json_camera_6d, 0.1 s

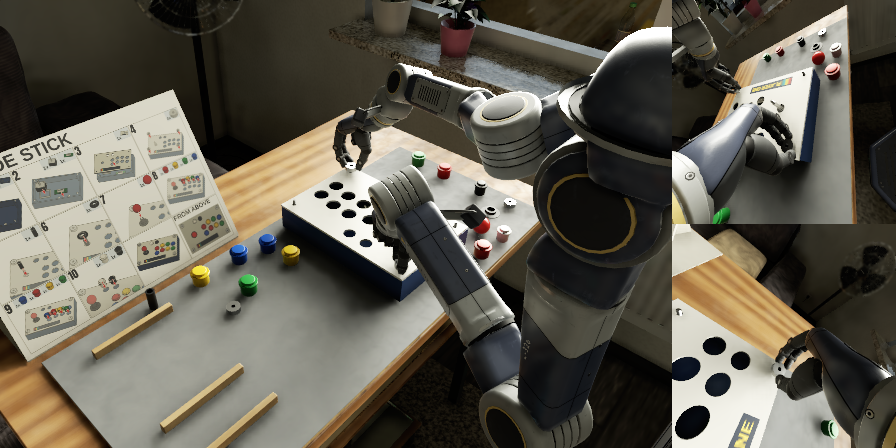R 35 -128 1182, -2 79 62, -72 -44 54, 14, tips 11 33 123, 24 63 125, 6 61 123, -10 40 59, -21 40 54. L 111 62 945, -2 79 61, -14 61 -78, 15, tips 17 -32 124, 24 -62 124, 5 -61 125, -9 -40 60, -21 -40 54. Base. Camera 715, 2 -78 -62
{"right": {"position": [0.035, -0.128, 1.182], "rotation": [-0.692, 0.436, -0.576, -0.722, -0.439, 0.535], "gripper": 0.014, "thumb": [0.011, 0.033, 0.123], "index": [0.024, 0.063, 0.125], "middle": [0.006, 0.061, 0.123], "ring": [-0.010, 0.040, 0.059], "little": [-0.021, 0.040, 0.054]}, "left": {"position": [0.111, 0.062, 0.945], "rotation": [0.990, 0.101, -0.097, -0.139, 0.607, -0.783], "gripper": 0.015, "thumb": [0.017, -0.032, 0.124], "index": [0.024, -0.062, 0.124], "middle": [0.005, -0.061, 0.125], "ring": [-0.009, -0.040, 0.060], "little": [-0.021, -0.040, 0.054]}, "base": [0.000, 0.000, 0.000]}

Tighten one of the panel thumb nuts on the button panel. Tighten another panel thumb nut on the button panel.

{"right": {"position": [0.033, -0.126, 1.180], "rotation": [-0.872, 0.290, -0.395, -0.489, -0.549, 0.677], "gripper": 0.000, "thumb": [0.020, 0.056, 0.114], "index": [0.021, 0.052, 0.121], "middle": [0.005, 0.053, 0.120], "ring": [-0.010, 0.041, 0.057], "little": [-0.021, 0.040, 0.052]}, "left": {"position": [0.112, 0.061, 0.945], "rotation": [0.907, 0.276, -0.319, -0.421, 0.553, -0.719], "gripper": 0.000, "thumb": [0.017, -0.051, 0.117], "index": [0.022, -0.054, 0.122], "middle": [0.006, -0.053, 0.121], "ring": [-0.009, -0.041, 0.058], "little": [-0.021, -0.041, 0.052]}, "base": [0.000, 0.000, 0.000]}
